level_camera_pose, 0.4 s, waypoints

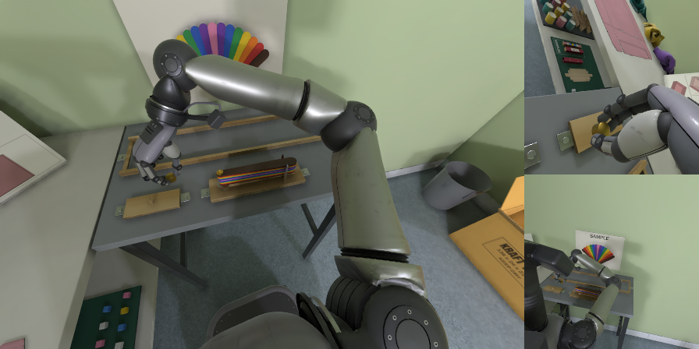R -188 303 232, 0 100 0, -70 0 -71, 12, tips 13 26 104, 20 51 105, 6 51 105, -8 36 47. Base. Camera 389, 0 79 61, 100 0 0
R453576308500600500430500429012t500500500i500500500m500500500r500500500 B500500500

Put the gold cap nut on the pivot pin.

R469573313500600500492500400000t501507498i499496499m500497499r500499501
